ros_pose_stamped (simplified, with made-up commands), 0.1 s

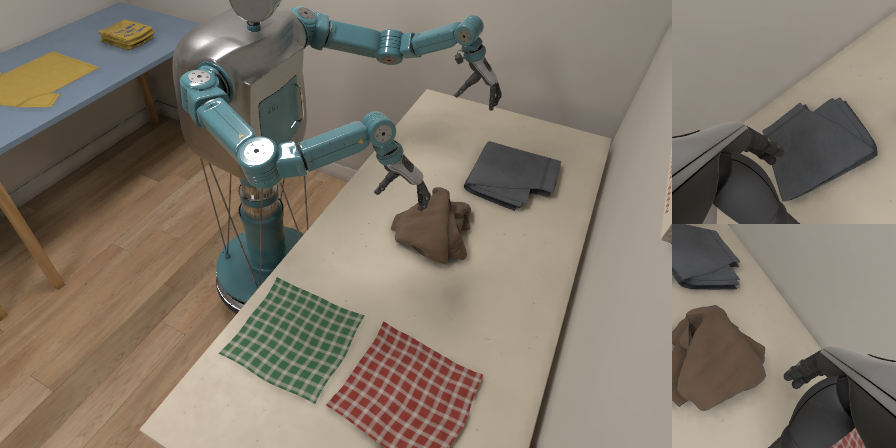R 604 -138 1010, -17 -5 -98, 94 28 -18, 96, tips 15 -12 123, 21 106 124, 4 106 125. L 628 380 1039, -21 -4 -98, -95 -23 21, 96, tips 15 12 123, 21 -106 124, 4 -106 125. Base. Camera 927 -1041 1852, -35 61 -71, 87 50 0
right_pose: {position: {x: 0.6040, y: -0.1382, z: 1.0100}, orientation: {x: -0.597, y: -0.797, z: 0.070, w: 0.054}}
right_gripper: {position: 0.0960}
right_thumb: {thumb_x: 0.0150, thumb_y: -0.0120, thumb_z: 0.1231}
right_index: {index_x: 0.0212, index_y: 0.1056, index_z: 0.1243}
right_middle: {middle_x: 0.0041, middle_y: 0.1063, middle_z: 0.1253}
left_pose: {position: {x: 0.6276, y: 0.3804, z: 1.0386}, orientation: {x: 0.782, y: -0.614, z: -0.067, w: 0.082}}
left_gripper: {position: 0.0960}
left_thumb: {thumb_x: 0.0152, thumb_y: 0.0120, thumb_z: 0.1231}
left_index: {index_x: 0.0212, index_y: -0.1056, index_z: 0.1242}
left_middle: {middle_x: 0.0041, middle_y: -0.1062, middle_z: 0.1253}
base: {forward: 0.0000, left: 0.0000, turn_left: 0.000}

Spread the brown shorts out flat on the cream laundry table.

right_pose: {position: {x: 0.6018, y: -0.1330, z: 0.9933}, orientation: {x: -0.583, y: -0.808, z: 0.071, w: 0.053}}
left_pose: {position: {x: 0.6279, y: 0.3455, z: 1.0244}, orientation: {x: 0.760, y: -0.641, z: -0.074, w: 0.083}}
base: {forward: 0.0000, left: -0.0001, turn_left: 0.000}
